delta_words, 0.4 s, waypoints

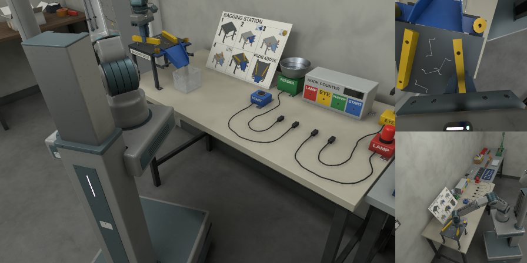R -281 458 1432, 0 100 1, -53 0 -85, 15. Base. Camera 684, -4 58 81, 100 7 0

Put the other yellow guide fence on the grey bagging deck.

R left 1 down 4 near 2 tipaway 1 cw 1 close 15 B500500500
